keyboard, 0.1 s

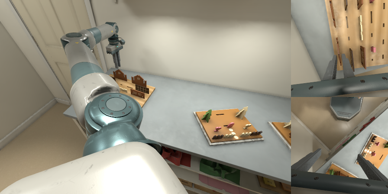R 521 304 86, 0 100 0, -36 0 93, 128. L -216 459 844, 0 100 0, -45 0 -89, 18. Base. Head 69 43. Camera 604, 0 68 73, 100 0 0

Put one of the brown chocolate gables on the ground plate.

L> a1 w1
